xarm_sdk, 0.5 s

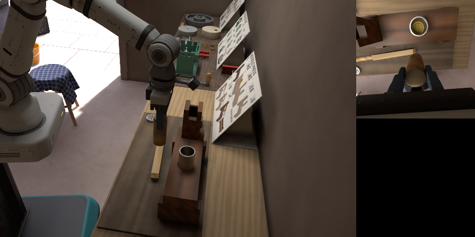R 563 -220 287, 0 0 -100, -24 -97 0, 40. Base. Camera 507 -912 812, 12 80 -59, 99 -10 7
arm.set_servo_cartesian([563.3, -220.1, 287.5, 179.9, -0.2, -14.0])
arm.set_gripper_position(311)
base.move(0.0, 0.0, 0.0)

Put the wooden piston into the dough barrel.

arm.set_servo_cartesian([642.7, -256.9, 318.1, 179.9, -0.3, -14.0])
arm.set_gripper_position(234)
